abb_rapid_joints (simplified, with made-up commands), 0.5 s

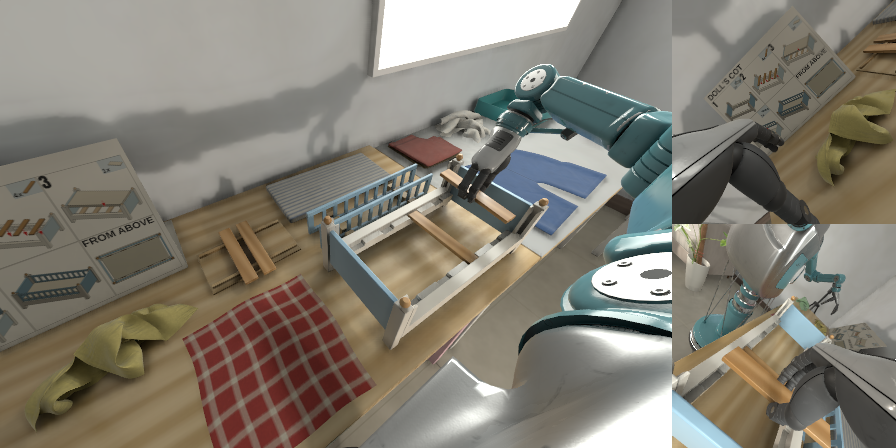R joints 50 85 -40 63 121 -103 -110, 356 -575 922, 0 1 -100, 2 100 1, 25, tips 15 28 124, 21 68 125, 5 68 126. L joints 32 56 -14 130 46 -90 40, 472 311 920, 0 0 -100, -100 0 0, 96, tips 15 12 123, 21 -106 124, 4 -106 125. Torso joints 247. Base. Head -35 46. Camera 159 -47 1302, 57 -40 -72, -58 -81 0
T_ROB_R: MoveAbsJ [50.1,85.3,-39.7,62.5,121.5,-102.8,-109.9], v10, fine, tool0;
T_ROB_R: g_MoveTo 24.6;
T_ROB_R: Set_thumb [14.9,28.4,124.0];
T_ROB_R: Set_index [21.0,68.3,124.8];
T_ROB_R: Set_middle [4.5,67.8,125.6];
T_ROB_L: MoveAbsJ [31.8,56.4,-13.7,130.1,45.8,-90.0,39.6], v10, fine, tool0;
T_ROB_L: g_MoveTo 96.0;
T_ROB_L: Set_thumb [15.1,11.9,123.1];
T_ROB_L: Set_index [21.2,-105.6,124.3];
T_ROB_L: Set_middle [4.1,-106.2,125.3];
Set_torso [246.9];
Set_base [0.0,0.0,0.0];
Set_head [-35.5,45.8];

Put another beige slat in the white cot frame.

T_ROB_R: MoveAbsJ [45.1,82.7,-41.9,59.5,121.8,-97.4,-115.3], v150, fine, tool0;
T_ROB_R: g_MoveTo 9.6;
T_ROB_R: Set_thumb [14.9,45.6,118.9];
T_ROB_R: Set_index [20.6,59.0,122.9];
T_ROB_R: Set_middle [4.8,57.7,122.3];
